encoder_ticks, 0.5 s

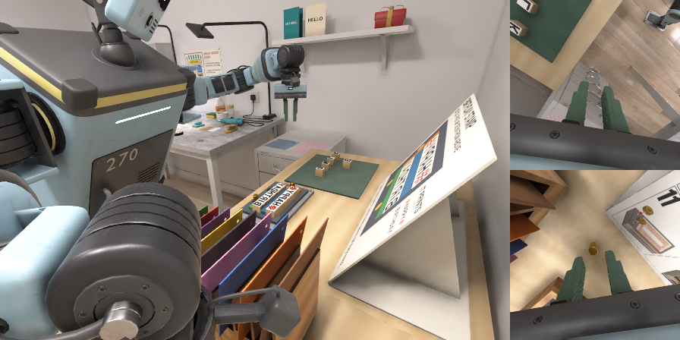R joints 119 57 -89 92 89 -89 -13, 549 -366 56, 0 0 -100, 74 -67 0, 29. L joints 117 82 -69 115 97 -106 -44, 409 439 159, -1 0 -100, -98 -22 1, 20. Torso joints 344. Base. Camera 662 -440 366, -39 82 -41, 92 40 -7
3407,2701,1032,3095,3062,1036,1899,29,3377,2983,1268,3355,3154,843,1552,20,344,0,0,2048

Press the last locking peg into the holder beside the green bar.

3372,2696,1026,3089,3042,1069,1899,29,3378,2983,1268,3355,3154,843,1552,20,344,0,0,2048
